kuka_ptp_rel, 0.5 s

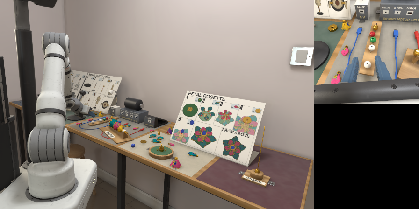R joints -104 32 113 -113 34 -39, 19 643 73, 34 76 -56, 91 -41 0, 33. Torso joints 352. Base. Camera 384 -696 475, 3 97 -23, 100 -2 5

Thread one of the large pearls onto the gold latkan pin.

PTP_REL {A1 1.04, A2 4.64, A3 -2.26, A4 -4.38, A5 0.48, A6 4.24}
